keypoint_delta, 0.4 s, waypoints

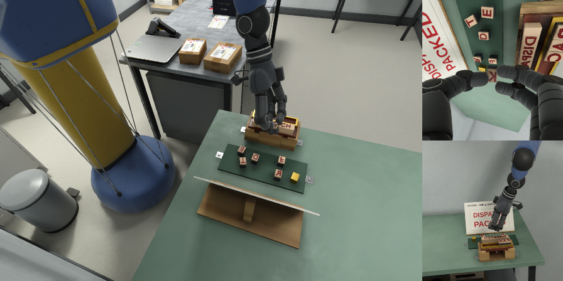R 146 464 437, 24 89 -39, 48 24 84, 10, tips 0 -18 159, 15 15 160, -15 15 160. Base. Camera 589, -4 76 64, 100 5 0

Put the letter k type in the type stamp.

R515499537517499508480502492t500507496i500495497m500495497 B500500500
